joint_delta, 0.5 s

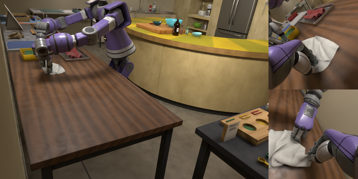R joints 89 8 -73 70 63 -58 8, 564 120 949, -4 3 -100, 62 79 0, 0, tips 14 36 126, 24 47 124, 7 50 126, -10 43 55. L joints 88 35 -69 46 109 -89 -103, 540 235 896, 0 -3 -100, 32 95 -3, 6, tips 15 -34 125, 24 -54 126, 7 -56 125, -10 -40 66. Torso joints 470. Base. Camera 786 1631 1409, -50 -76 -41, -85 52 8

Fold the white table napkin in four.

R501499500498501500499500t502516494i498495498m499493496r500500500 L500495499488500496496494t500493499i499506499m500506499r500500501
